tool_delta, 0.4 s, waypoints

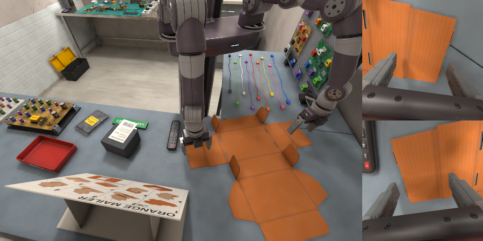R 54 614 386, 9 100 1, 97 -9 21, 94. L 535 614 482, -10 100 -1, 98 10 19, 94. Base. Camera 659, -1 75 66, 100 2 0

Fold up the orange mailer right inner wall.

R501497528501499501500 L500503528500500499500 B500500500
